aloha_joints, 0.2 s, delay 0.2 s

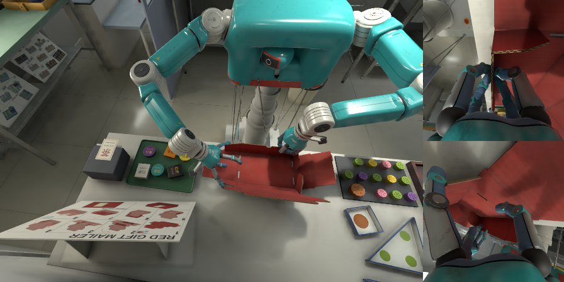R joints 59 58 -61 90 -64 60 32, 491 -182 38, -4 67 -74, -100 3 9, 126, tips 0 -86 116, 13 0 123, 0 88 115, -56 0 123. L joints 88 35 -83 100 -87 68 126, 415 25 52, -4 -21 -98, 71 68 -17, 1, tips 0 5 121, 9 0 122, 0 -10 122, -5 0 123. Torso joints 381. Base. Camera 815 -180 732, -52 -9 -85, -11 99 -4
[1.533, 0.616, -1.442, 1.750, -1.522, 1.188, 2.195, 0.01, 0.000, 0.005, 0.121, 0.009, 0.000, 0.122, 0.000, -0.010, 0.122, -0.005, 0.000, 0.123, 1.024, 1.020, -1.063, 1.565, -1.123, 1.047, 0.567, 1.00, 0.000, -0.086, 0.116, 0.013, 0.000, 0.123, 0.000, 0.088, 0.115, -0.056, 0.000, 0.123, 0.381, 0.000, 0.000, 0.000]

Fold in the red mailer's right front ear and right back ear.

[1.530, 0.612, -1.446, 1.744, -1.522, 1.190, 2.193, 0.00, -0.002, -0.022, 0.096, -0.024, 0.000, 0.094, -0.003, 0.024, 0.090, 0.036, 0.000, 0.072, 1.023, 1.014, -1.067, 1.562, -1.121, 1.053, 0.566, 0.94, 0.000, -0.069, 0.124, 0.013, 0.000, 0.123, 0.000, 0.061, 0.127, -0.057, 0.000, 0.123, 0.381, 0.000, 0.000, 0.000]
